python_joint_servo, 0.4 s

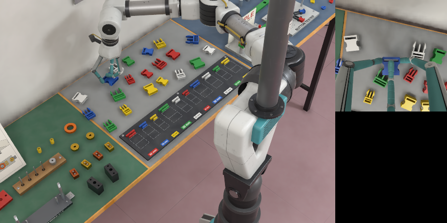R joints 84 29 -87 66 -100 80 -29, 683 -122 45, 12 2 -99, -41 -91 -6, 39, tips 0 -31 199, 26 16 200, 14 -8 183. Torso joints 348. Camera -310 765 1362, 41 -51 -76, -79 -61 -1
arm.servo_j([1.469, 0.513, -1.515, 1.154, -1.742, 1.400, -0.502])
arm.gripper.move(0.039)
arm.move_thumb(0.000, -0.031, 0.199)
arm.move_index(0.026, 0.016, 0.200)
arm.move_middle(0.014, -0.008, 0.183)
torso.move(0.348)

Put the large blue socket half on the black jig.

arm.servo_j([1.458, 0.793, -1.520, 1.560, -1.755, 1.422, -0.316])
arm.gripper.move(0.024)
arm.move_thumb(0.000, -0.021, 0.197)
arm.move_index(0.013, -0.001, 0.195)
arm.move_middle(0.013, -0.008, 0.183)
